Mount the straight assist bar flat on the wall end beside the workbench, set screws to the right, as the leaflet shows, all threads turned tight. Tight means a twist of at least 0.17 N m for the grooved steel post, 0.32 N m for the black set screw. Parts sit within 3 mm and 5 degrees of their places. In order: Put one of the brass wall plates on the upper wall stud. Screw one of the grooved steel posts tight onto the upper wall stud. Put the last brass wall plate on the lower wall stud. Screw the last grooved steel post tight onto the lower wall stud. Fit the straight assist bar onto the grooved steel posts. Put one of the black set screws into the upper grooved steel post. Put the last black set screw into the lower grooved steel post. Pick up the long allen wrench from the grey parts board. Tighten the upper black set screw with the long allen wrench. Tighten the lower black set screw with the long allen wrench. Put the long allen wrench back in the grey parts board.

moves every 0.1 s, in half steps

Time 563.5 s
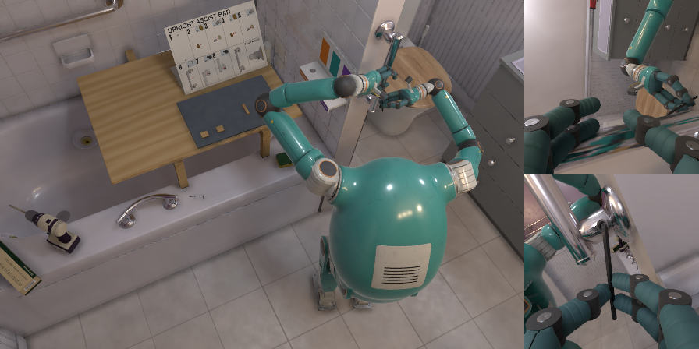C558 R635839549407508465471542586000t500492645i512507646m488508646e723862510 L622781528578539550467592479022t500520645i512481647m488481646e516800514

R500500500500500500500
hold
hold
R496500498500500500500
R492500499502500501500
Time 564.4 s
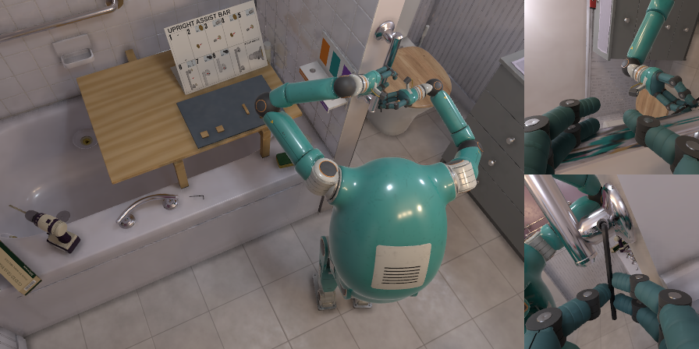C558 R633839548407508465471542586000t500492645i512507646m488508646e723862510 L622781528578539550467592479022t500520645i512481647m488481647e516800514

R499498493489502495500
R500496496487500495500
R502496496487498495500
R502496496489500495500
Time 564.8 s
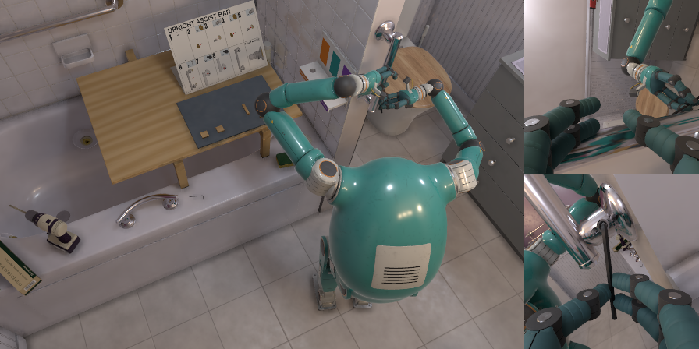C558 R633838547407508464473551582000t500492645i512507646m488508646e724861509 L622781528578539550467592479022t500520645i512481647m488481646e516800514

R499498497493500497500
Lm500500501
hold
hold
R501498498497500497500
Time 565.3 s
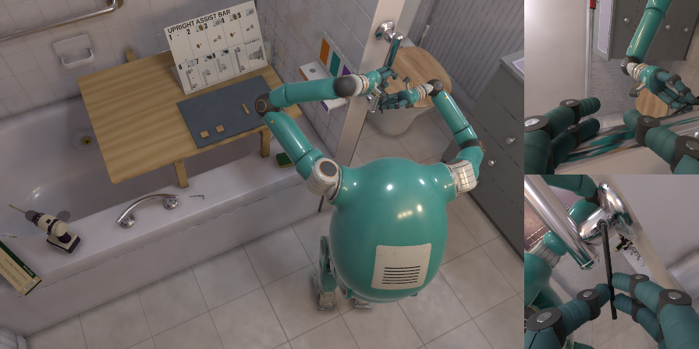C558 R633838546407508464474553581000t500492645i512507646m488508646e725861509 L622781528578539550467592479022t500520645i512481647m488481647e516800514

R502496494488500493500 Lm500499500
R503494493482500492500
R501494492480500491500
R501494492480500491500
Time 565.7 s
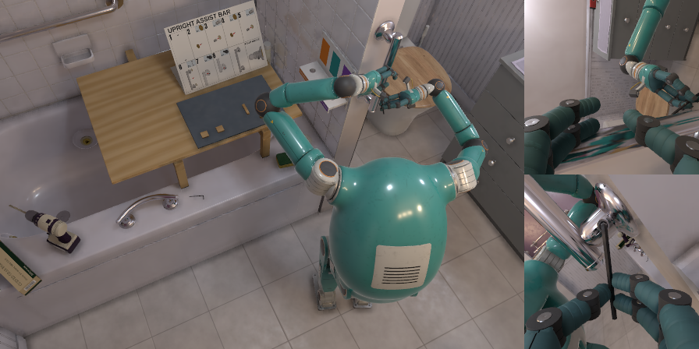C558 R634837545407509463477563574000t500492645i512507646m488508646e727859509 L622781528578539550467592479022t500520645i512481647m488481647e516800514

R503492493480500491500
R502492494480500491500
R502492494480500491500
R502492494480500491500
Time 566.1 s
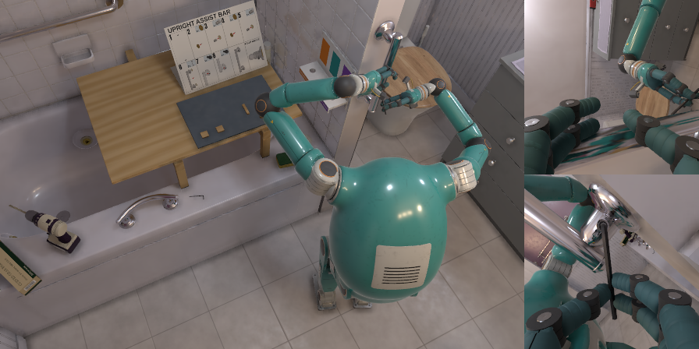C558 R635835543408509462481575563000t500492645i512507646m488508646e729856509 L622781528578539550467592479022t500520645i512481647m488481647e516800514

R500492494480500490500
R500490494480500490500
R502490494480500491500
R502490494478500491500
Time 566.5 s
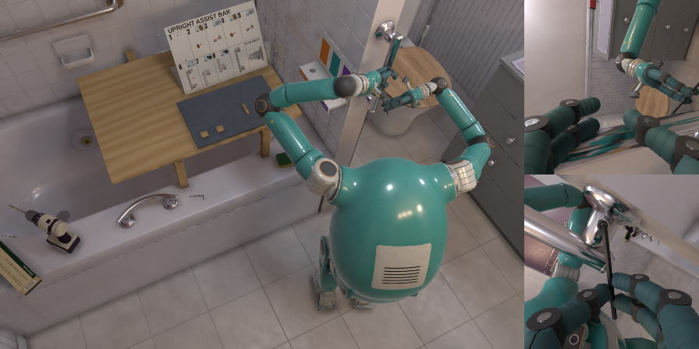C558 R635833542409510461486584553000t500492645i512507646m488508646e730854509 L622781528578539550467592479022t500520645i512481647m488481647e516800514

R500490496478500491500
R500490496480500491500
R502490496480500491500
R501490498480500491500
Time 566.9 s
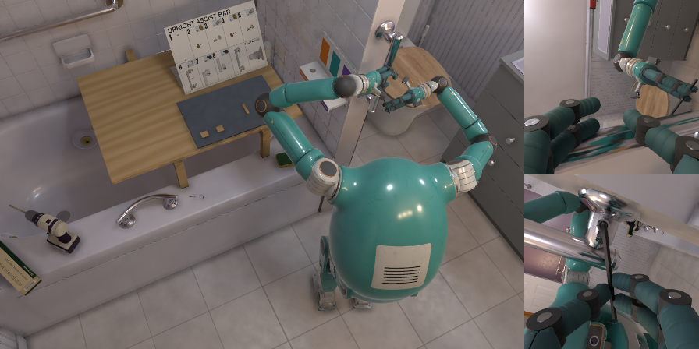C558 R636831540409510459493593537000t500492645i512507646m488508646e732851510 L622781528578539550467592479022t500520645i512481647m488481647e516800514

R501490498480500491500 Lm500500499
R501490498482500492500
R499490497482500492500
R499490497480500491500 Lm500499500
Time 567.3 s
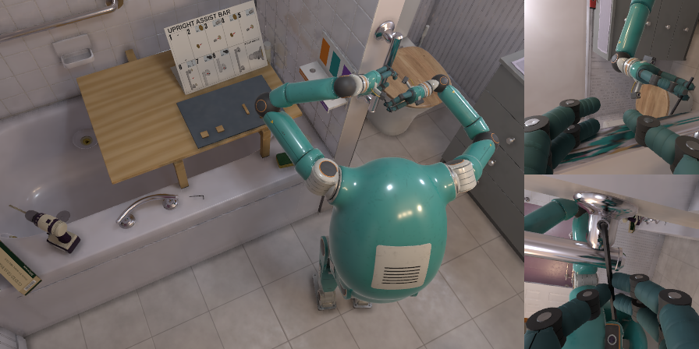C558 R636829540410509458498597525000t500492645i512507646m488508646e733848510 L622781528578539550467592479022t500520645i512481647m488481646e516800514

R501488498479500489500
R500488500480500490500
R498490499480498491500 Lm500499501
R498490499480500491500
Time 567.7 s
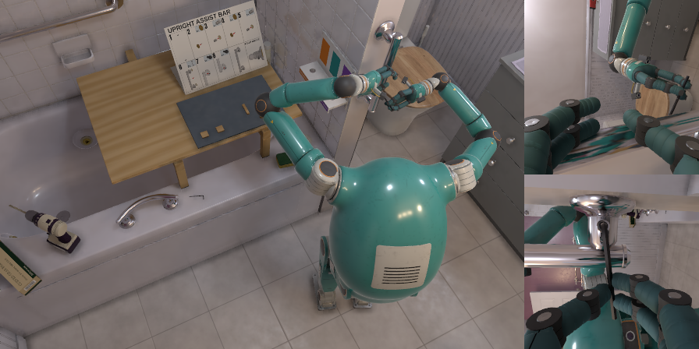C558 R636826539411509456506600508000t500492645i512507646m488508646e733845511 L622781528578539550467592479022t500520645i512481647m488481646e516800514

R500488500480500491500
R499488502480500491500
R499490502480500491500e502482505
R499490502480500491500e506482502
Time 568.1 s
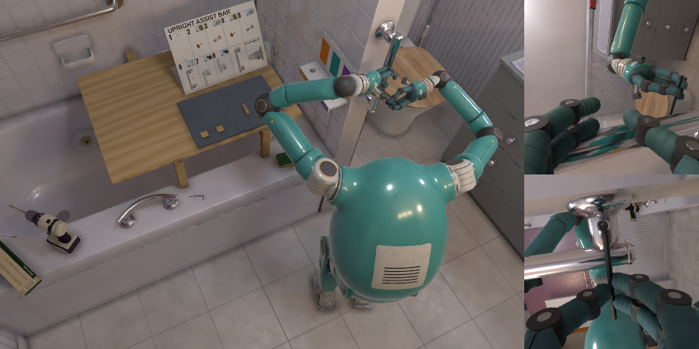C558 R636824539411508455512599493000t500492645i512507646m488508646e734842512 L622781528578539550467592479022t500520645i512481647m488481647e516800514

R497490503480500491500
R497488503480500491500
R497488503480500491500
R497490503480500491500
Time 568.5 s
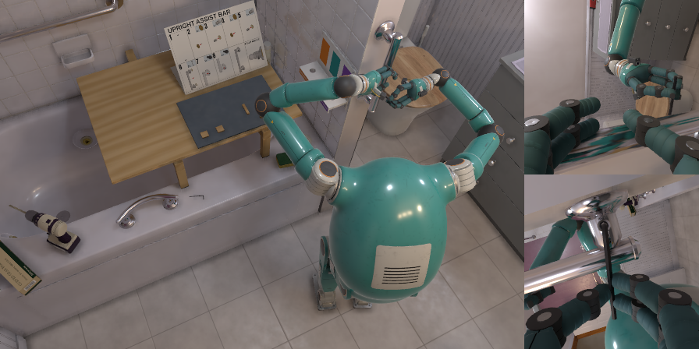C558 R636821540411507454519596478000t500492645i512507646m488508646e734839513 L622781528578539550467592479022t500520645i512481647m488481647e516800514

R498490504480500491500
R498490506480500490500
R496490505480500491500
R496490505480500491500
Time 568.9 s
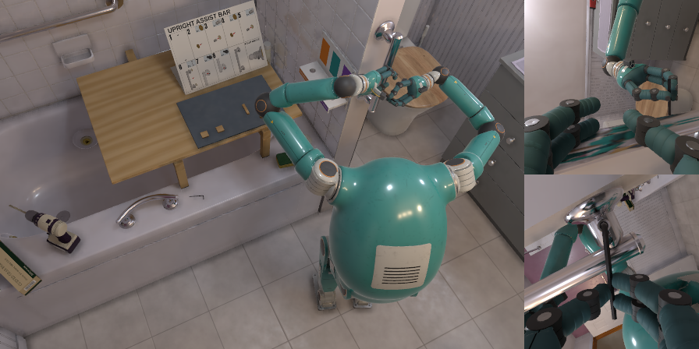C558 R636819540412506453525590464000t500492645i512507646m488508646e734837514 L622781528578539550467592479022t500520645i512481647m488481647e516800514

R498492506480500491500
R498492506482500492500
R495490507482500492500
R495490507480498491500
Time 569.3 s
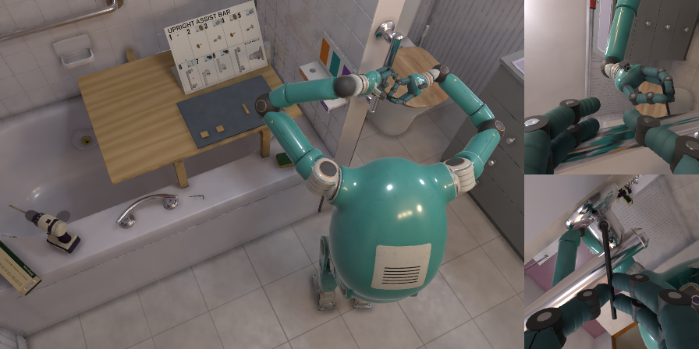C558 R635817541412504452530582451000t500492645i512507646m488508646e733835515 L622781528578539550467592479022t500520645i512481647m488481647e516800515

R497492507480500491500 Lm500500501
R495492507480500491500t500528482i500476487 Lm500501500
R495492507480500491500 Lm500501500
R496492509480500491500
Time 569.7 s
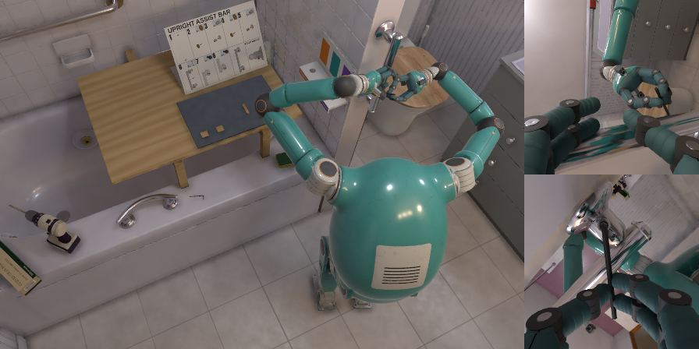C558 R635815543413503452536571439000t500492645i512507646m488508646e732833516 L622781528578539550467592479022t500520645i512481647m488481647e516800514

R496492509480500491500
R495494507480500491500 Lm500500499
R495494507480500491500
R496494509480500491500
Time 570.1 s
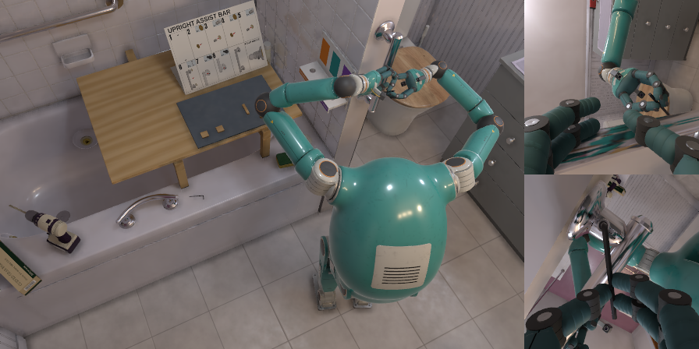C558 R634813544413501451539560431000t500492645i512507647m488508646e731831517 L622781528578539550467592479022t500520645i512481647m488481647e516800515

R494494510480500491500
R494494508480500491500
R497496507487500495500 Lm500499501
hold
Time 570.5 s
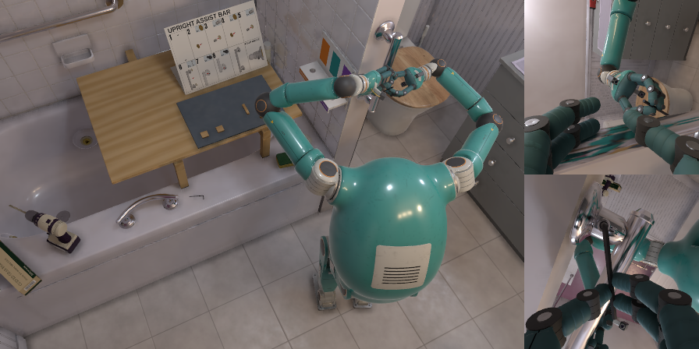C558 R633812546413500451543546422000t500492645i512507647m488508646e730830519 L622781528578539550467592479022t500520645i512481647m488481646e516800515

hold
R502500501
R506500502
R509500504
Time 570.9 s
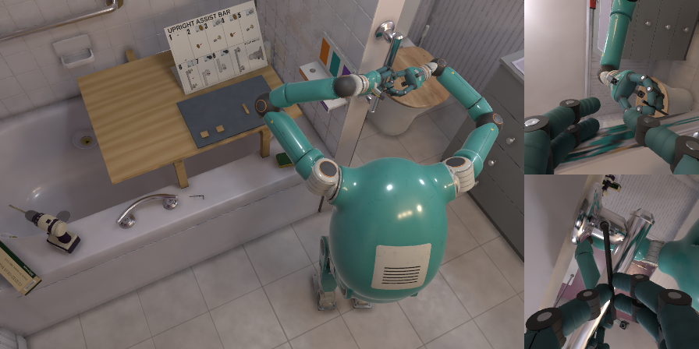C558 R634812546413500451543546422000t500492645i512507647m488508646e730830519 L622781528578539550467592479022t500520645i512481647m488481647e516800514

R512504503507500503500
R516518487544500519500e514510487
R517534470587500536500e524528473
R513548469606500547500e521544472
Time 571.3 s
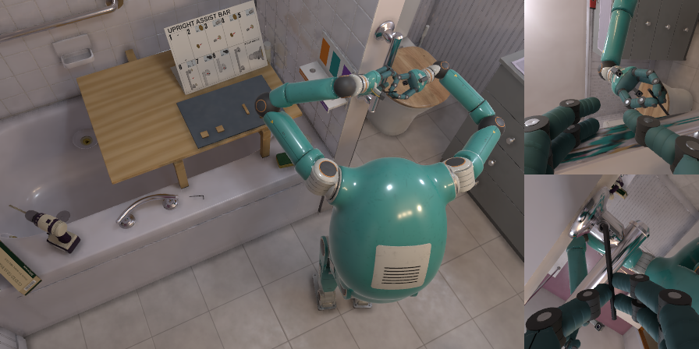C558 R637816544412503452534574442000t500492645i512507647m488508646e733832515 L622781528578539550467592479022t500520645i512481647m488481647e516800515

R509554478610498548500e511558474
R504558491611498546500
R499560502610500548500
R495558513610500548500 Lm500500499
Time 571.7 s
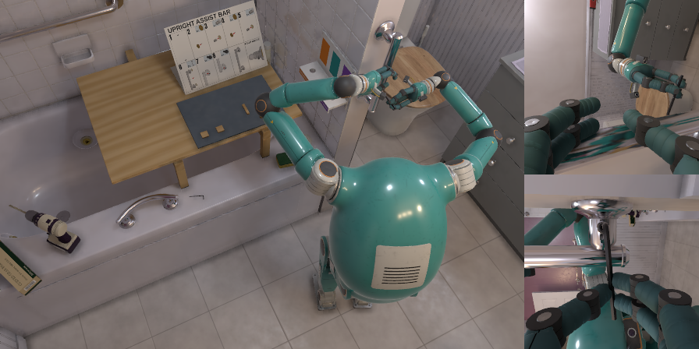C558 R638826541411509456506599508000t500492645i512507647m488508646e734846511 L622781528578539550467592479022t500520645i512481647m488481647e516800515

R490554524610500548500
R483544536610500548500e457562499
R481536540603500543500
R487520525565500527500
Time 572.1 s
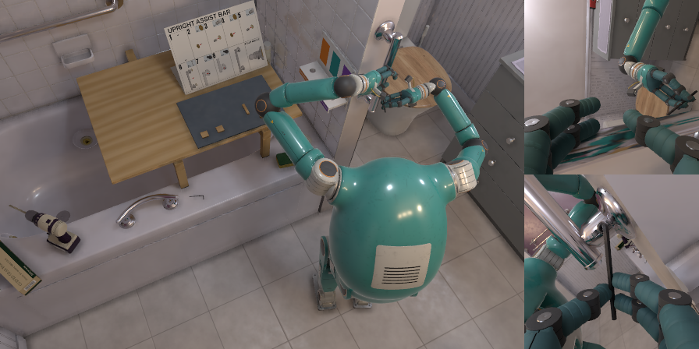C558 R635838548407508465473551582000t500492645i512507647m488508646e725860510 L622781528578539550467592479022t500520645i512481647m488481646e516800515

R494508508524500510500 Lm500500501
hold
hold
R496500498500500500500
